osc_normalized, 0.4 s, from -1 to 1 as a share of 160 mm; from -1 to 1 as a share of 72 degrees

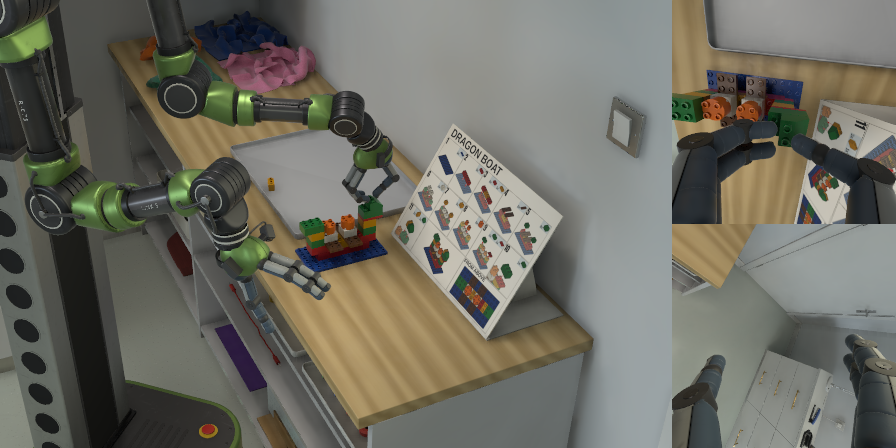R 560 -268 1074, 75 -7 -66, 66 -5 75, 126, tips 0 -75 146, 12 74 147, -12 74 147. L 494 361 892, -4 -4 -100, 71 70 -5, 13, tips 0 16 129, 12 -15 131, -12 -15 131. Base. Camera 1057 -1452 2106, -28 78 -56, 94 33 0

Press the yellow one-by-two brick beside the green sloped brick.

[0.000, 0.000, 0.000, 0.000, 0.000, 0.000, -1.00, 0.000, 0.000, 0.000, 0.000, 0.000, 0.000, 0.000, 0.000, 0.000, -0.029, 0.018, 0.151, 0.002, -0.006, 0.017, 0.79, 0.000, 0.000, 0.000, 0.000, 0.000, 0.000, 0.000, 0.000, 0.000, 0.000, 0.000, 0.000]
